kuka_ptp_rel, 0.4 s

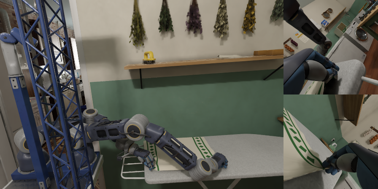R joints 108 71 -2 58 103 54 -128, 118 -882 904, 35 -51 -79, 45 -65 61, 0, tips 11 54 99, 18 38 104, 4 32 101, -11 38 102. L joints -41 86 74 97 11 -12 -96, 127 -518 905, -33 -48 -82, 47 67 -58, 0, tips 10 -40 103, 18 -40 105, 2 -43 107, -9 -38 100. Torso joints 534. Camera -562 -507 1470, 97 1 -24, -1 -100 -7

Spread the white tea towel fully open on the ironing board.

R: PTP_REL {A1 0.02, A2 -0.04, A3 -0.03, A4 0.03, A5 -0.01, A6 0.05, A7 0.02}
L: PTP_REL {A1 -0.05, A2 0.06, A3 -0.01, A4 0.01, A5 -0.12, A6 -0.07, A7 0.08}
